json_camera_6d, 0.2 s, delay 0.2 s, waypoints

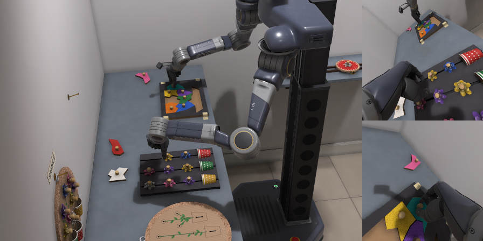R -42 -185 2248, 6 81 59, -37 -53 76, 9, tips 15 28 125, 16 59 126, 6 45 65, -10 42 58, -22 41 52. L -69 127 1746, 7 80 59, 20 57 -80, 13, tips 15 -27 124, 15 -67 125, 6 -44 74, -10 -40 66, -21 -39 60. Base. Camera 1992, -6 -80 -59
{"right": {"position": [-0.042, -0.185, 2.248], "rotation": [-0.927, 0.265, -0.266, -0.370, -0.528, 0.764], "gripper": 0.009, "thumb": [0.015, 0.028, 0.125], "index": [0.016, 0.059, 0.126], "middle": [0.006, 0.045, 0.065], "ring": [-0.010, 0.042, 0.058], "little": [-0.022, 0.041, 0.052]}, "left": {"position": [-0.069, 0.127, 1.746], "rotation": [0.978, -0.172, 0.120, 0.198, 0.571, -0.797], "gripper": 0.013, "thumb": [0.015, -0.027, 0.124], "index": [0.015, -0.067, 0.125], "middle": [0.006, -0.044, 0.074], "ring": [-0.010, -0.040, 0.066], "little": [-0.021, -0.039, 0.060]}, "base": [0.000, 0.000, 0.000]}

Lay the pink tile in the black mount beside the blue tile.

{"right": {"position": [-0.042, -0.186, 2.248], "rotation": [-0.922, 0.273, -0.274, -0.382, -0.526, 0.760], "gripper": 0.014, "thumb": [0.015, 0.026, 0.125], "index": [0.015, 0.068, 0.126], "middle": [0.006, 0.043, 0.068], "ring": [-0.010, 0.042, 0.061], "little": [-0.022, 0.040, 0.056]}, "left": {"position": [-0.069, 0.127, 1.746], "rotation": [0.978, -0.172, 0.120, 0.198, 0.570, -0.797], "gripper": 0.012, "thumb": [0.015, -0.028, 0.124], "index": [0.015, -0.067, 0.126], "middle": [0.006, -0.044, 0.074], "ring": [-0.010, -0.040, 0.066], "little": [-0.021, -0.039, 0.060]}, "base": [0.000, 0.000, 0.000]}
